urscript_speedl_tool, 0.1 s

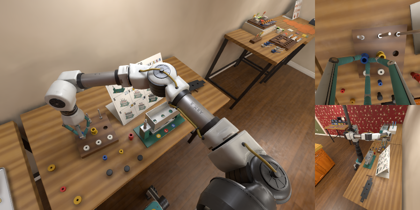R -283 699 332, 0 100 0, 100 0 -5, 15, tips 0 -28 200, 6 4 200, -6 4 200. Base. Camera 1627, 11 78 62, 99 -13 0

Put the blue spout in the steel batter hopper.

speedl(in_tool([0.012, 0.030, -0.155, 0.00, 0.03, -0.04]), a=5)
rq_move(254)
set_thumb([0.000, 0.000, 0.000])
set_index([0.000, 0.000, 0.000])
set_middle([0.000, 0.000, 0.000])
set_base([0.000, 0.000, 0.00])
